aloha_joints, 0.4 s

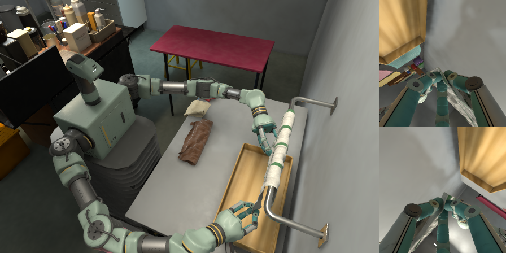R joints 88 35 -74 54 -60 57 7, 749 -155 1005, 50 81 -30, -87 47 -16, 0, tips 0 -7 148, 4 7 147, -7 5 147. L joints 82 29 -59 56 -80 59 17, 753 102 1006, 50 -82 -30, 87 47 16, 0, tips 0 10 148, 5 -6 149, -5 -4 148. Torso joints 210. Base. Camera 732 -532 1769, -31 61 -73, 91 41 -4
[1.433, 0.502, -1.028, 0.983, -1.398, 1.028, 0.299, 0.00, 0.000, 0.010, 0.148, 0.005, -0.006, 0.149, -0.005, -0.004, 0.148, 1.534, 0.612, -1.290, 0.948, -1.048, 0.993, 0.123, 0.00, 0.000, -0.007, 0.148, 0.004, 0.007, 0.147, -0.007, 0.005, 0.147, 0.210, 0.000, 0.000, 0.000]

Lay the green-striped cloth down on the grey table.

[1.466, 0.577, -1.087, 1.130, -1.424, 1.082, 0.549, 0.08, 0.000, -0.008, 0.139, -0.015, 0.009, 0.134, 0.013, 0.007, 0.134, 1.589, 0.688, -1.365, 1.096, -1.070, 1.014, 0.371, 0.06, 0.000, 0.009, 0.140, -0.011, -0.007, 0.135, 0.011, -0.007, 0.135, 0.210, 0.000, 0.000, 0.000]
